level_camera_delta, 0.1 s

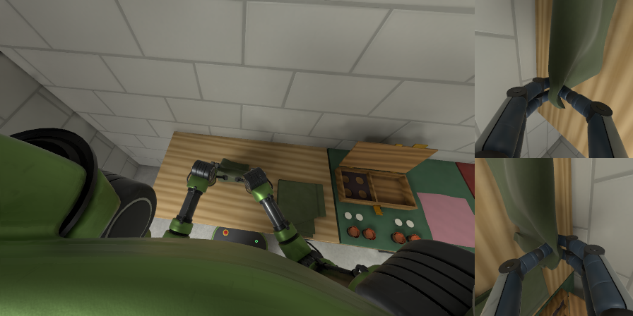R 87 805 324, 13 71 69, 13 -70 70, 0, tips 0 -9 143, 12 8 146, -12 7 146. L -113 806 360, 13 71 69, -13 70 -70, 0, tips 0 12 143, 12 -5 147, -12 -6 145. Base. Camera 1004, 0 89 46, 100 0 0

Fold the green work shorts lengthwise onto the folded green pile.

R503476496509503498500t500528483i500476487m500476486 L503476501509503499499t500474485i500526485m500522487 B500500500
